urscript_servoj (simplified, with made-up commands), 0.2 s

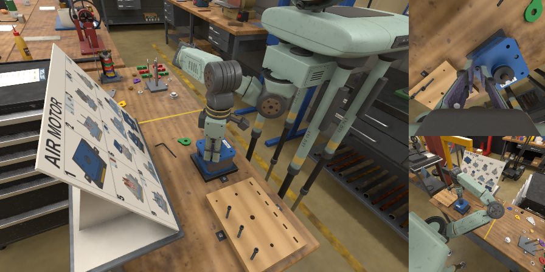R joints 45 106 -65 123 -62 101 -58, 556 126 81, 0 0 -100, -62 -79 0, 14. Torso joints 612. Base. Camera 812 504 524, -39 -66 -64, -89 46 7
servoj([0.7837, 1.8519, -1.1353, 2.1457, -1.0898, 1.7638, -1.0062])
rq_move(226)
set_torso([0.612])
set_base([0.000, 0.000, 0.0000])

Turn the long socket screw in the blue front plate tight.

servoj([0.7872, 1.8451, -1.1297, 2.1602, -1.0902, 1.7659, -1.4928])
set_torso([0.613])
